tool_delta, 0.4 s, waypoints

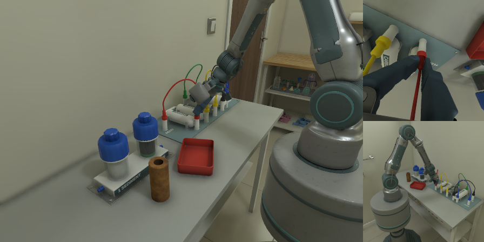R 67 415 885, -46 88 14, -43 -9 -90, 11. Base. Camera 508, 0 46 89, 100 0 0

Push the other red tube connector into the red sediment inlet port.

R499501496500499500513 B500500500
